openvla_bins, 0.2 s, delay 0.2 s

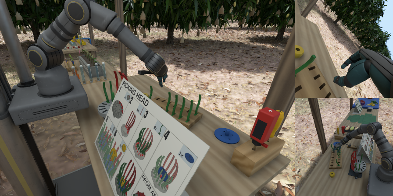R 80 -79 827, 12 70 70, 36 -69 63, 15, tips 13 20 105, 12 59 105, 6 37 62. Base. Camera 479, 0 -89 -46

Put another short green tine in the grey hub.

128 128 128 128 128 128 47 128 128 128 128 128 128 128 128 128 121 95 128
